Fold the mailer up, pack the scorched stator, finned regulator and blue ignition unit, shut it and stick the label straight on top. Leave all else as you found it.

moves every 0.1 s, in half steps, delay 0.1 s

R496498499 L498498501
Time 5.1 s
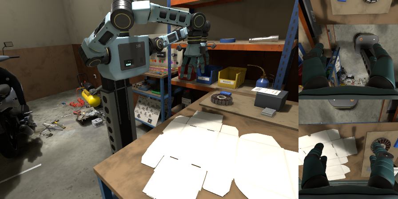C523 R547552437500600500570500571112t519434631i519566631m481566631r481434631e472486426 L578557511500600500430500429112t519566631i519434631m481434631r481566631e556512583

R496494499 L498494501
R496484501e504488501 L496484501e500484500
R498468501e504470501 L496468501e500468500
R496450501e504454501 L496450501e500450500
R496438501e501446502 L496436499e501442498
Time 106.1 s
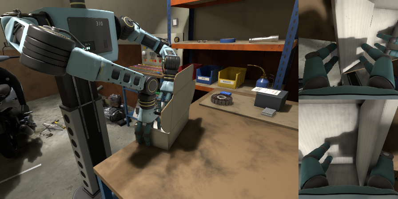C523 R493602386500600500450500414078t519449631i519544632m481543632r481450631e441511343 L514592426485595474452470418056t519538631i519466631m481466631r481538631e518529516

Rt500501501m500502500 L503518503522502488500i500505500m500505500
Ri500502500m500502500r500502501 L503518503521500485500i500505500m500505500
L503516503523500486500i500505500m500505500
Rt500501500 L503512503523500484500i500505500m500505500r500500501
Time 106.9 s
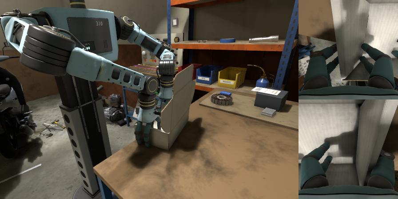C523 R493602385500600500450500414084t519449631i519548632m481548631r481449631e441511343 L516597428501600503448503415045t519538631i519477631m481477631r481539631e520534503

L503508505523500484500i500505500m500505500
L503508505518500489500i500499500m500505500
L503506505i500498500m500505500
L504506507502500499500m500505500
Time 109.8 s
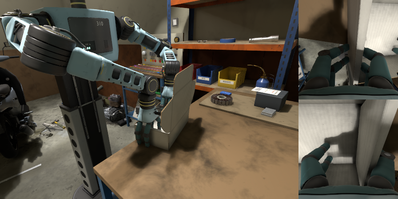C523 R493602386500600500450500414084t519450631i519549632m481548631r481450631e441511343 L518599431491599487449484416005t519517628i519497627m481497628r481517628e518530513

L499498498464500523500t500491496i500521486m500525482r500479490
L499498498462500522500t500490496r500477489
L499498498463500520500t500489495i500521485m500525481r500476487
L499496498470500516500t500487495i500522485m500526481r500474486
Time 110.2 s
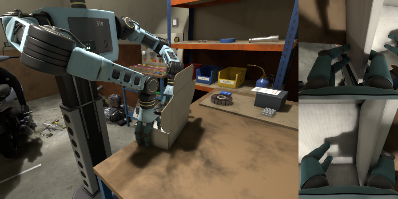C523 R493602386500600500450500414084t519450631i519549632m481548631r481450631e441511342 L518599432481594472451466419004t519518628i519498626m481498627r481518629e516527520

Lt500486494r500472485
L496492493500500500500t500485493i500522485m500526481r500471484
L494492492515500492500t500484492i500523484m500527480r500469482
L495492490523500486500
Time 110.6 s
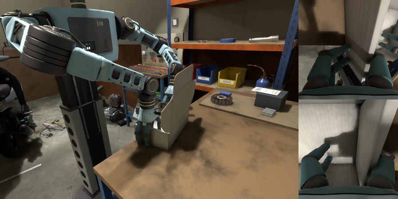C523 R493602386500600500450500414084t519449631i519549632m481548631r481450631e441511343 L518600432475588460454453424005t519519628i519498625m481499627r481519629e515525523

L495492490528500483500t500483492i500524483m500528479r500468481
L495492490528500481500t500482492i500525482m500529478r500467480
L493494490531500480500i500526480m500530476r500467479
L493494488531500480500t500482491i500527478m500531474r500466478
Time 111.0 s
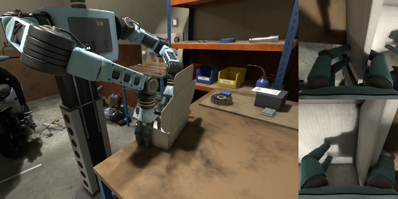C523 R493602386500600500450500413084t519449631i519549632m481548631r481450631e441511343 L518599432484595475451470418004t519518628i519498626m481498627r481518629e517528518

L495496488531500480500t500482491i500528477m500532473
L495496490523500486500t500482491i500530476m500533472r500466478
L497496491513500491500t500481491i500531474m500534470r500465477
Li500532472m500535468r500465476
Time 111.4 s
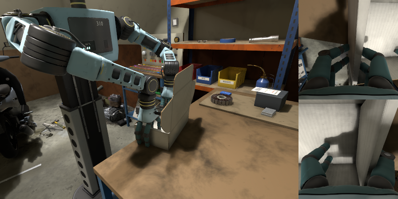C523 R493602386500600500450500414084t519449631i519549632m481548631r481450631e441511343 L518599431495600492449491415003t519516627i519497627m481498628r481516628e519531511

Lt500481490i500533470m500536466r500464475
hold
hold
R496494499
R496470499
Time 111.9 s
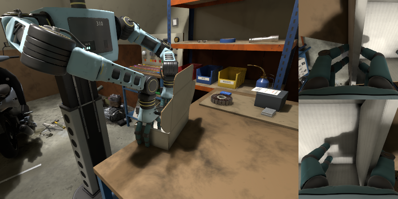C523 R493602386500600500450499414084t519449631i519549632m481548631r481450631e441511343 L518599431496600495449493414003t519516627i519497627m481498628r481516628e519532509

R498446501
R495426503t500499500i500503500m500503500r500498500
R493408502
R493398496e492438485 L498498501
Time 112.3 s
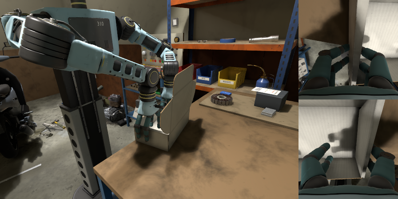C523 R493593385498600497450496414084t519450631i519550632m481549631r481450632e441507342 L518599430496600494449493415003t519516627i519498626m481498628r481516628e519532509

R481402478t500499500e475440472 L512500489501506498500
R465416454 L530500476500512500500
R447438432 L541500466500516500500
R435460416 L545498461500518500500
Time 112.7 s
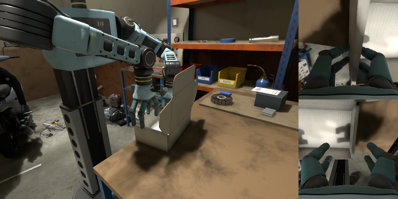C523 R489577381498600496450495414087t519449631i519552632m481551631r481449631e437497337 L521599428495600495445493417003t519517627i519498626m481498628r481516628e520532507

R428474410 L547498462499518498500
R432480413 L547498462499518498500
R449486439 L546500464499518498500
L544498465501518498500
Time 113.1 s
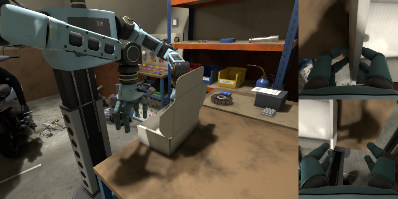C523 R478572367498600496450496414087t519448631i519552632m481551631r481449631e422493328 L529599421495600495436493423003t519517627i519498626m481498628r481516628e521533500

L532498476
R498500499
hold
hold
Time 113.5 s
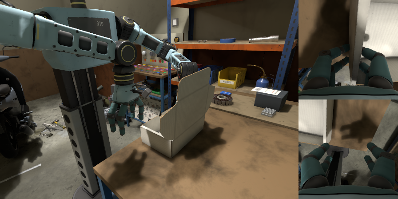C523 R476572364498600496450495414087t519448631i519552632m481551631r481449631e417492326 L534599417494600496431493428003t519517627i519498626m481498628r481516628e523533494

L498500501498500499500
L498500501
hold
hold
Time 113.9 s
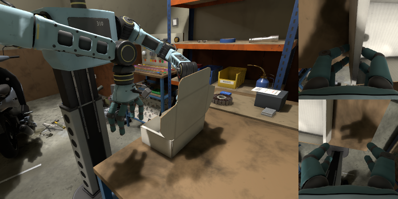C523 R476572364497600496450495414087t519448631i519552632m481551631r481449631e417492326 L534599418495600495431493428003t519517627i519498626m481498628r481516628e522533495

hold
hold
L497498503
hold
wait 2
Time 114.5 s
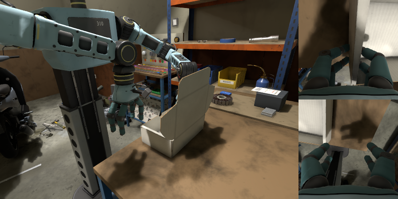C523 R476572364497600496450495414087t519448631i519552632m481551631r481449631e417492326 L534599418495600495432493427003t519517627i519498626m481498628r481516628e522533495

Lt500496498i500517489m500522485r500479489
Lt500506501i500486503m500486503r500511499
Lt500508500i500487502m500487502r500510498
Lt500508500m500487502r500509497
Lt500504501i500486502m500486502r500510500
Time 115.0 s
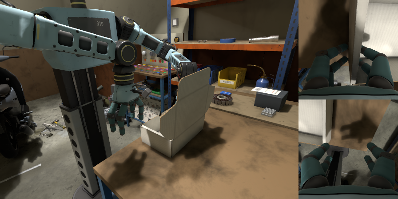C523 R476572364497600496450495414087t519448631i519552632m481551631r481449631e417492326 L534599418495600495431493428018t519523627i519489628m481489629r481524627e522533495

Lt500501502i500484502m500485501r500504503
Lt500500503i500488502m500488501r500499504
hold
Lt500501502r500498503
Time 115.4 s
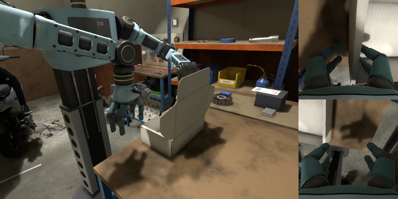C523 R476572364497600496450495414087t519448631i519552632m481551631r481449631e417492326 L534599418495600495431493428036t519526630i519474630m481475631r481528629e522533495

Lm500499500
hold
hold
L497454489506502493500t500495500i500504500m500505500r500495500
L495412480512502489500
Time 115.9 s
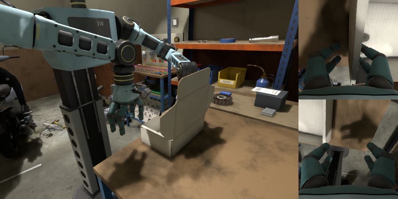C523 R476572364497600496450495414087t519448631i519552632m481551631r481449631e417492326 L534598418495600495431493428038t519527631i519473631m481473631r481527631e522533495

L495392480t500495500r500495500
L497406489t500495500i500504500m500505500r500495500
L497442497t500495500i500504500m500504500r500495500
L498474501t500495500m500504500r500495500
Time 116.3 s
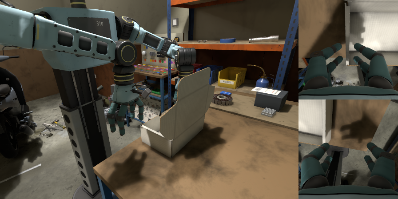C523 R476572364497600496450495414087t519448631i519552632m481551631r481449631e417492326 L534584415500600500431500428028t519521631i519477631m481478631r481522631e525528491

L499498502t500495500i500504501m500504500r500495500
L499506502t500495500i500504501m500504500r500495500
L498508499t500495500i500504500m500504500r500495500
L498506501t500495500i500505500m500504500r500495500
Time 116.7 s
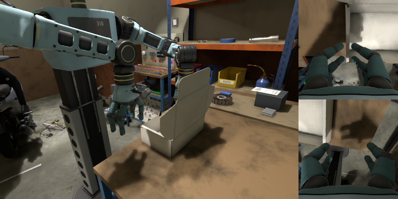C523 R476572364497600496450495414087t519448631i519552632m481551631r481449631e417492326 L534581415499600500431500428016t519514631i519482631m481483631r481515631e526528491

L498506501t500495500i500505500m500504500r500495500
L498508501t500495500i500505500m500504500r500495500
L498514501t500495500i500505500m500504500r500495500
L498520501t500496500i500505500m500504500r500495500
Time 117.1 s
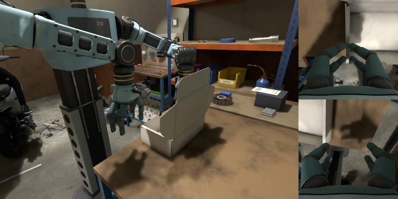C523 R476572364497600496450495414087t519448631i519552632m481551631r481449631e417492326 L534583415499600500431500428004t519508631i519488631m481488631r481510631e525528491

L498526501t500497500i500505500m500504500r500495500
L498526501t500499500i500501500m500499500r500498500
L499526502t500494497i500509496m500507497r500492496
hold
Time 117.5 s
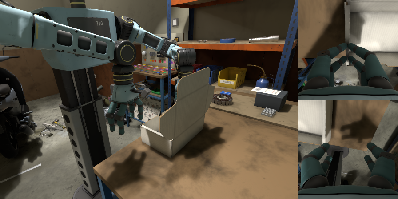C523 R476572364498600496450495414087t519448631i519552632m481551631r481449631e417492326 L534585415500600500431500428000t519506631i519490631m481490631r481507631e525529491

hold
Lt500495498
hold
hold
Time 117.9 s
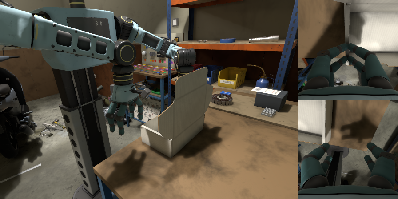C523 R476572364498600496450495414087t519448631i519552632m481551631r481449631e417493327 L534585415500600500431500428000t519505630i519492629m481491630r481506630e525529491

R465488477 L490494512t500498499i500503499m500503499r500497498
R428478456500504500500 L487466521t500501500i500500501m500499500r500500501
R395468438501524498500 L501440538t500503500i500498500m500497500r500503500
R381464436503546497500e344490483 L522424552t500505500i500496499m500495500r500505500
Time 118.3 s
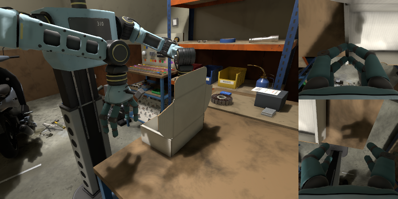C523 R470570359498600496448496414087t519448631i519552632m481551631r481449631e411492325 L533583416500600500431500428000t519505630i519492630m481491629r481506631e525528492

R377464435503562497500e338500498 L554442570499500498500t500518500i500483500m500483501r500517500
R380466433505570497500e332512517 L580468582495500494500t500528501i500471502m500472502r500528501
R384468433502572499500 L597490589491500489500t500536501i500462502m500463502r500537501
R393470437504568499500 L603498591486500485500t500538500i500459501m500459500r500540500
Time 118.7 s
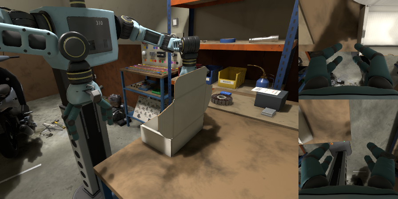C523 R449564348500600499422499437087t519448631i519552632m481551631r481449631e383492324 L543574428502600498431500428039t519527631i519473631m481472631r481525632e526522502

R423478458502548501500 L603498591484500483500t500530500i500467499m500468499r500535499
R456488479 L603500591483500480500t500521499
R483496495499510502500 L606498585483500480500
L612502579483502480500r500505499
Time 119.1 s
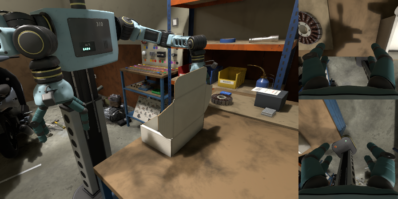C523 R438561341501600501409501459087t519448631i519552632m481551631r481449631e362498330 L558573441510599490431499428109t519562632i519438632m481437632r481561632e523517517

R500500500 L617500570483502480500
L619502562483500480500
L617508555481500480500
L611524547483500480500
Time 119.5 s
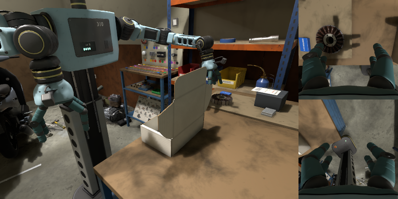C523 R438561341500600501408500460087t519448631i519552632m481551631r481449631e362498330 L581574454521595479430499429112t519566631i519434631m481434631r481566631e520513524

L584560535488500484500
L552588522
L521578508
L504546501
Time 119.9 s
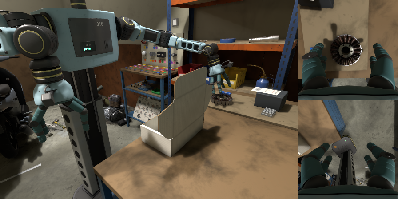C523 R438561341500600500408500460087t519448631i519552632m481551631r481449631e362498330 L595582459528592472430500429112t519566631i519434631m481434631r481566631e520516521

L496516499
hold
hold
hold
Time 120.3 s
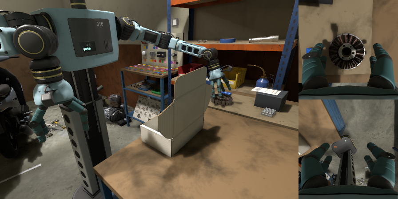C523 R438561341500600500408500460087t519448631i519552632m481551631r481449631e362498330 L596587460529592472430500429112t519566631i519434631m481434631r481566631e520519520

hold
hold
L498498499
hold
L498498499
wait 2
Lt500501499i500498499m500498499r500502499
Lt500509496i500491496m500490496r500509496
Lt500519489i500481489m500480489r500519489
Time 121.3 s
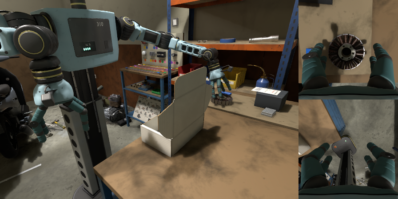C523 R438561341500600500408500460087t519448631i519552632m481551631r481449631e362498330 L596588459529592472430500429112t519566631i519434631m481434631r481566631e520519520

Lt500524484i500475484m500475484r500525484
Lt500519486i500479485m500480485r500521485
Lt500511491
hold
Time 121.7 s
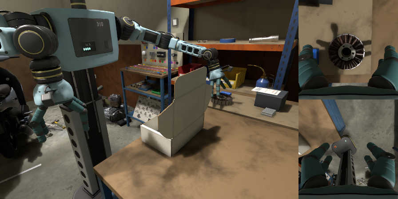C523 R438561341500600500408500460087t519448631i519552632m481551631r481449631e362498330 L596588459529592472430500429112t519587619i519415620m481414620r481586620e520519520

hold
hold
L499518504t500487508i500513508m500513508r500487508
L500538506t500487509i500513509r500487509
L500552506t500487508i500513508m500513508r500487508
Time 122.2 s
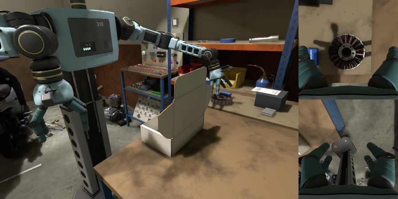C523 R438561341500600500408500460087t519448631i519552632m481551631r481449631e362498330 L596588460529592472430500429112t519591616i519409615m481411617r481591615e520519520

L501552504t500498501i500503502m500503502r500497502
L498538501t500485506i500523509m500523509r500477509
Lt500497502i500504503m500503502r500496503
Lt500486506i500522508m500521507r500478508
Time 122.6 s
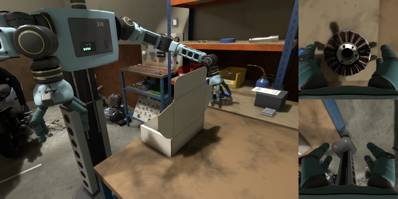C523 R438561341500600500408500460087t519448631i519552632m481551631r481449631e362498330 L596597460528592472430500429112t519578624i519422624m481424625r481578624e520522517

Lt500503499i500495498m500494497r500505498
Lt500503499
Lm500489496
hold
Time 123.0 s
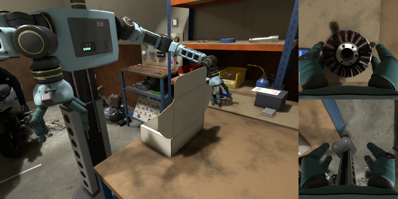C523 R438561341500600500408500460087t519448631i519552632m481551631r481449631e362498330 L596598460529592472430500429112t519573626i519430628m481430627r481571628e520523517

Lt500490505i500509505m500508505r500491505
Lm500511505
Lt500490505i500510505m500511505r500490505
Lt500490502i500509502m500510502r500491502
